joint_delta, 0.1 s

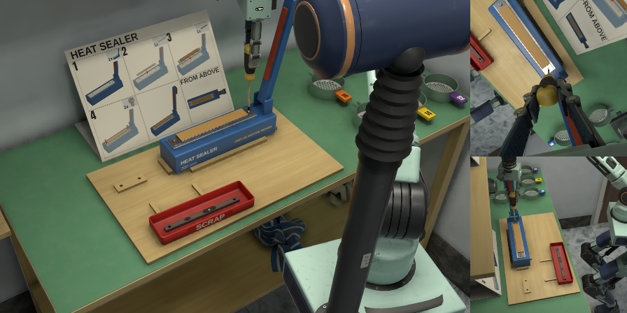R joints 25 51 66 62 -45 91 -56, 622 47 1018, 0 0 -100, 100 -10 0, 31. Torso joints 273. Camera -561 508 1806, 70 -25 -66, -32 -95 2

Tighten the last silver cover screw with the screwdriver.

R483480447502542480784469 T499
